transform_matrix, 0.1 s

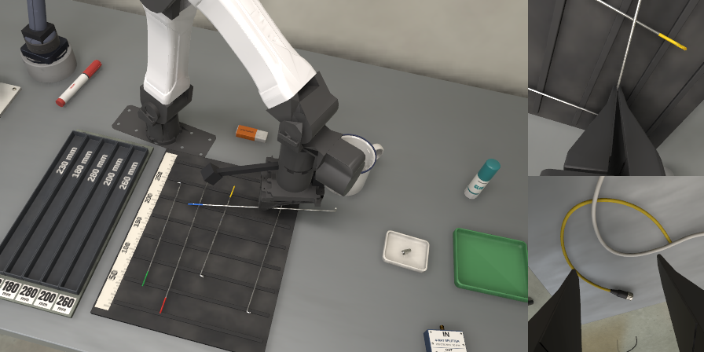R 399 -294 117, -4 3 -100, 2 100 3, 75. L 150 544 19, 0 0 -100, -93 -36 0, 1. Camera 576 665 735, -55 -16 -82, -37 93 7
right matrix: -0.999 0.017 -0.038 0.399 0.016 0.999 0.028 -0.294 0.038 0.027 -0.999 0.117; gripper: 0.075
left matrix: 0.361 -0.932 0.000 0.150 -0.932 -0.361 -0.004 0.544 0.004 0.002 -1.000 0.019; gripper: 0.001

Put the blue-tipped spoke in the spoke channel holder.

left matrix: 0.351 -0.936 -0.005 0.149 -0.936 -0.351 -0.024 0.538 0.020 0.013 -1.000 0.031; gripper: 0.000
